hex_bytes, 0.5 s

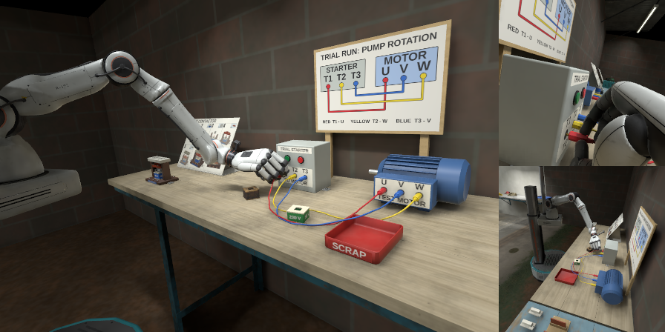R 102 287 992, 66 75 3, 60 -51 -62, 0, tips 24 53 153, 26 81 155, 9 62 100, -14 57 90, -30 56 81. Base. Camera 1111, -2 22 97, 100 8 0

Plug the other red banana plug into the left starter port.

81B800803800800800FFF80080080080C7F18028028027AA8048107AC7F98167BC800800800
